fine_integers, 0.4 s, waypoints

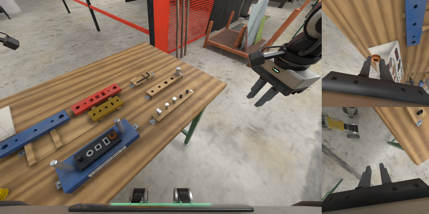R 360 -292 1012, 0 0 -100, 97 24 0, 24. L 426 548 1048, -6 44 -90, -99 -14 -1, 24. Base. Head 0 52. Camera 115 0 1284, 62 0 -79, 0 -100 0
36043,-29166,101160,-19307,-24775,-15,2438,42632,54834,104798,-21189,18292,4853,2404,0,0,0,11,9074

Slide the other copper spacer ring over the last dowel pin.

36050,-29158,101174,-19308,-24780,-17,2438,34052,42745,102685,-23626,15759,5464,11,1,4,4,12,9073
